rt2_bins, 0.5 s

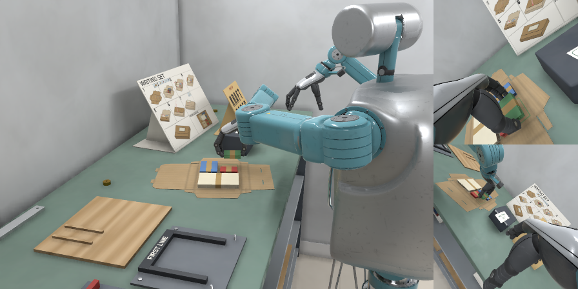R 472 -389 162, 0 0 -100, 82 58 0, 96, tips 15 -12 123, 21 106 124, 4 106 125. L 579 -68 56, 0 0 -100, -81 -58 0, 54, tips 15 -12 125, 21 -81 125, 4 -81 126. Base. Camera -193 1021 583, 57 -74 -35, -79 -61 -1

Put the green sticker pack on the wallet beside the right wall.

0 128 128 128 128 128 128 0 128 128 128 128 128 128 128 128 128 127 128 103 128 128 130 151 128 128 128 128 128 128 128 128 128 128 128 128
